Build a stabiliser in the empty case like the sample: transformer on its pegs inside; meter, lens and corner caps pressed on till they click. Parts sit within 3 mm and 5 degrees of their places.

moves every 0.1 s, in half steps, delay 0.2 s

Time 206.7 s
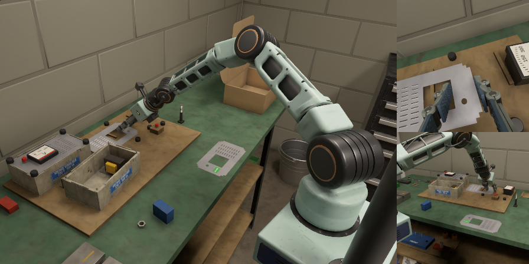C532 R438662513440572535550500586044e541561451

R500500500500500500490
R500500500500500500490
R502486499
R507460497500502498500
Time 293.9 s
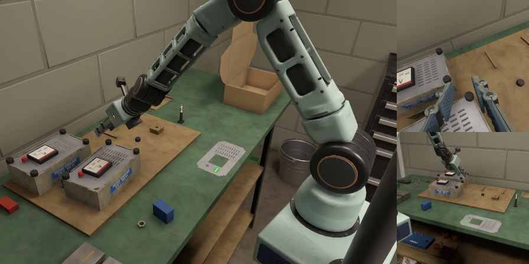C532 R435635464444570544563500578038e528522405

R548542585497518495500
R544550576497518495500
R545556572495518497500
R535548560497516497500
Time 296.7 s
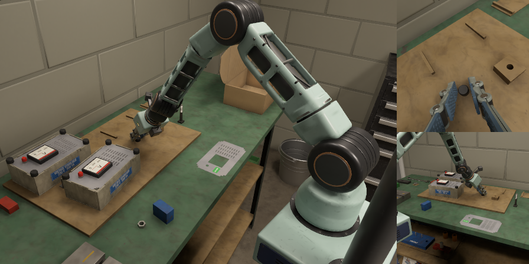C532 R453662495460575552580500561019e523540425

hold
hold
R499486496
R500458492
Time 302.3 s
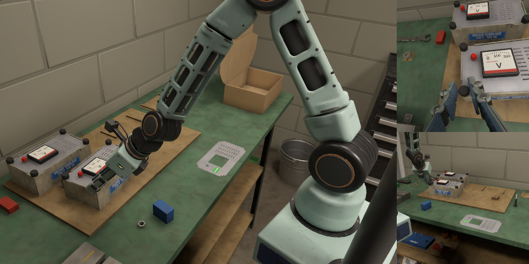C532 R439644408436575515522500597029e533518405

R504478499
R511454498
R520430494
R526418494
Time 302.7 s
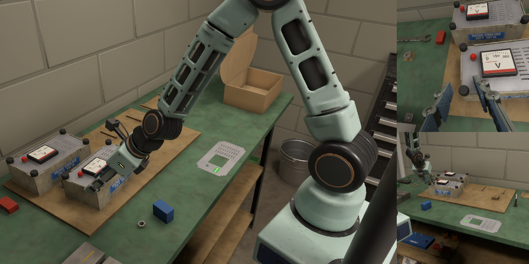C532 R440642408436575515522500597049e535517403

R524428493
R517444498
R507472497498500500500
hold
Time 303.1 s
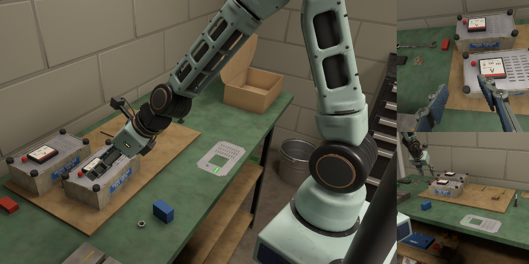C532 R445626407435575515522500597060e548507391

R500500502
hold
hold
hold
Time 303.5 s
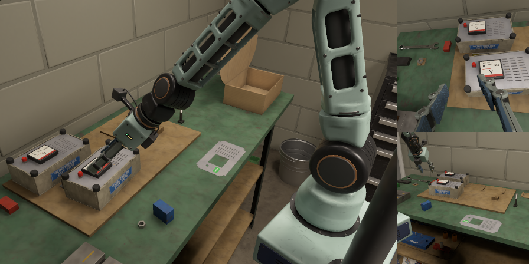C532 R446622407436575514522501597060e551506388

hold
hold
hold
hold
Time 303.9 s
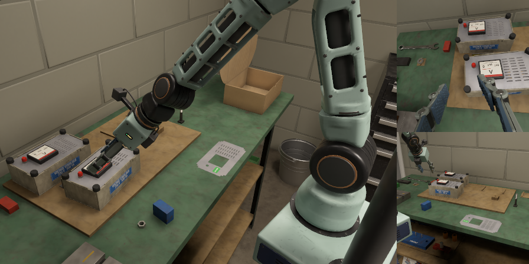C532 R446622407436575514522501597060e551506388

hold
hold
hold
hold
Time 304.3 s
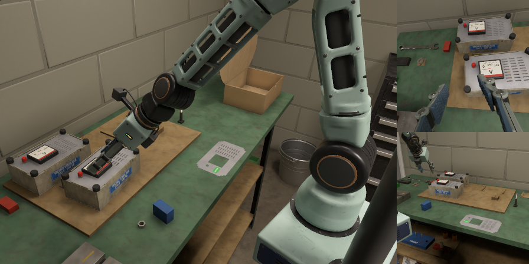C532 R446622407436575514522501597060e551506388

done
